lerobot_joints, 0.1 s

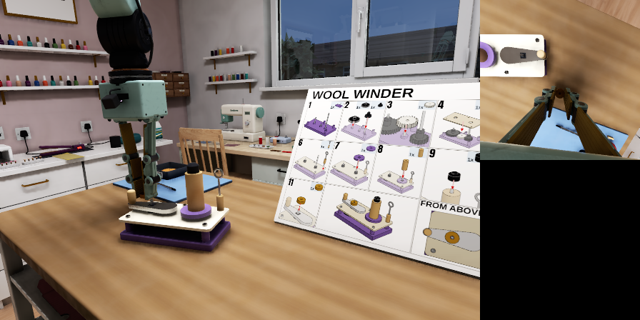R joints -21 41 113 0 26 -163, 693 249 57, 0 0 -100, -6 100 0, 23. Torso joints 160. Base. Camera 208 -296 270, 84 49 -22, 50 -87 -4
{"j1.pos": -20.7, "j2.pos": 41.0, "j3.pos": 113.1, "j4.pos": -0.3, "j5.pos": 25.6, "j6.pos": -162.7, "grip.pos": 13, "t1.pos": 160.3, "forward.pos": 0.0, "left.pos": 0.0, "turn_left.pos": 0.0}

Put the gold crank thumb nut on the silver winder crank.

{"j1.pos": -19.3, "j2.pos": 36.6, "j3.pos": 115.4, "j4.pos": -0.1, "j5.pos": 28.1, "j6.pos": -164.3, "grip.pos": 0, "t1.pos": 160.4, "forward.pos": -0.1, "left.pos": 0.1, "turn_left.pos": 0.0}
